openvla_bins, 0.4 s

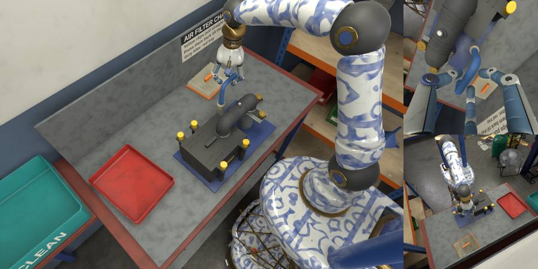R 92 -199 893, -1 54 84, -77 -54 33, 36, tips 0 -26 147, 22 13 147, -22 13 147. Base. Camera 1725, 1 -53 -85

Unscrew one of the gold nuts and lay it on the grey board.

129 122 118 128 128 128 65 128 129 128 127 127 127 130 127 127 128 128 128
